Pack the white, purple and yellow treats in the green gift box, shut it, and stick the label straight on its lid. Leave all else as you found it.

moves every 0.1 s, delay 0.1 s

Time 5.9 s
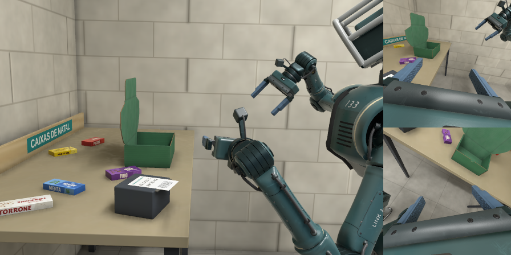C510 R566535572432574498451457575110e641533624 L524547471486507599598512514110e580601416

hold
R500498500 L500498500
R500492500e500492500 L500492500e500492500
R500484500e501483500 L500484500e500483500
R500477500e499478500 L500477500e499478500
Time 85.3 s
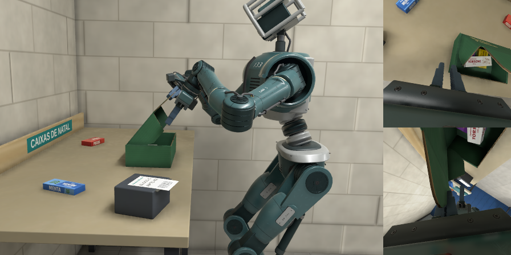C510 R479534602457535417566575497002e538562693 L479549553448585509503491600016e532529483

R503507500500500518500 L474491499504506484521
R502507500500500518500 L468492511505507484500
R502508500500500518500 L464493519506507486520
R502508500500500518500e521506507 L461496527507507490500
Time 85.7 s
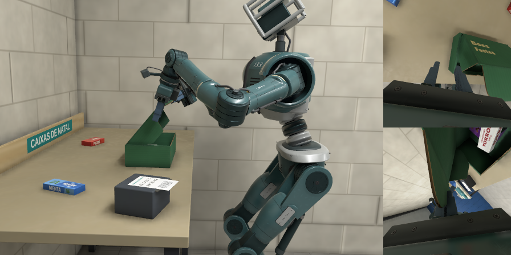C510 R481536602450526417548588498002e547567695 L470546551468593519509483598036e525526488

R502508500500500518500e520504508 L461499532507507494519
R501508500500500518500e518503508 L462501536507507497500
R501508501500500518500 L464503539508508500518
R501508501501500518500 L467507542508508502500
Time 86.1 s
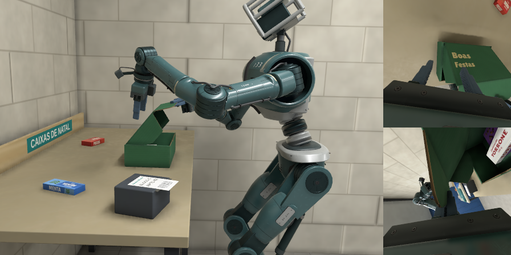C510 R482540602444511418520598499002e555569698 L452544566486593533519470593065e513524505

R500507500501500518500 L472511544507508503518
R499507500500500518500 L478515546506507502500
R499507500500500518500 L484519546505507501500
R499507500501500518500 L493524545505506500500
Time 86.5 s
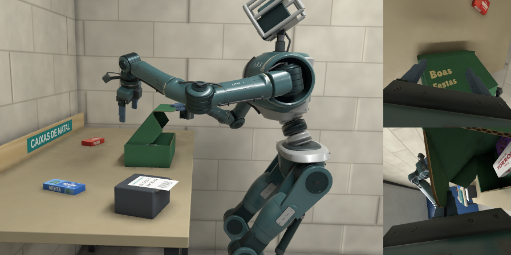C510 R482544602444497417493600500002e559567702 L440548585490589545531460586091e506523522

R498507500501501518500 L501527541504505500500
R498507500501501518500 L507526532503504499500
R498506500501500517500e484482509 L509520522
R499503500500500510500e491491503 L506511511501501500500
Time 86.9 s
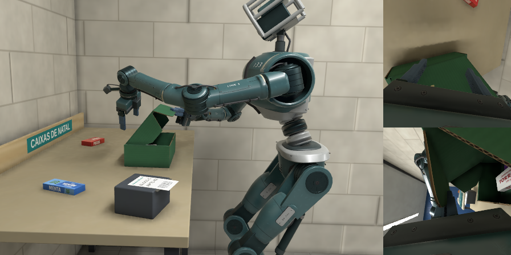C510 R482547602445485418471596501002e554558709 L439557600494586551537455581091e504527535

R500500500500500504500
L500499500500500500500
hold
L500500500
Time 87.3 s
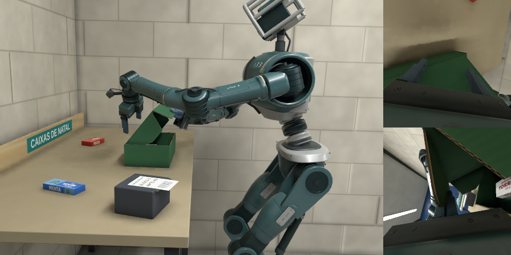C510 R481548602448479417460592502002e552556710 L441561605496585552538454580091e505529536

R501499500
hold
R501499500 L501500500
R501498500
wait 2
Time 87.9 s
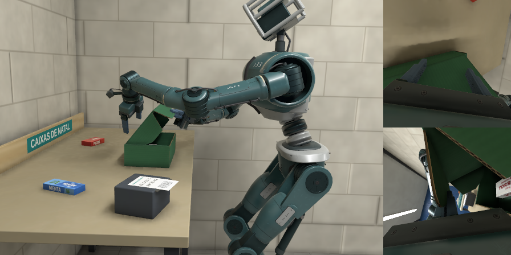C510 R481548602448479417460592502002e552556710 L441561605496586552538454580091e505529535

L501501501
L505504503500501500500
L510508504500502500500
L510509503500502498500
